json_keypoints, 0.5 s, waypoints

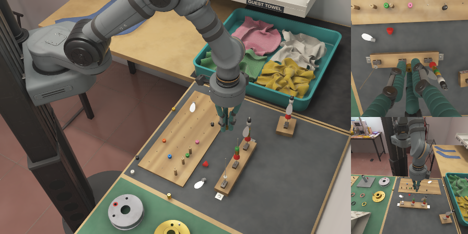R 498 -294 979, 0 1 -100, 16 99 1, 12. Base. Camera 185 -996 1908, 14 64 -75, 95 -31 -9
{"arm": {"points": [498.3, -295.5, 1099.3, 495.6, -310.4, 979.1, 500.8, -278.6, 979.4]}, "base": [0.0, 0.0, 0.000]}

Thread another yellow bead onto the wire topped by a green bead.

{"arm": {"points": [516.8, -342.4, 1105.5, 514.6, -355.8, 985.5, 519.0, -328.9, 985.5]}, "base": [0.1, 0.0, 0.000]}
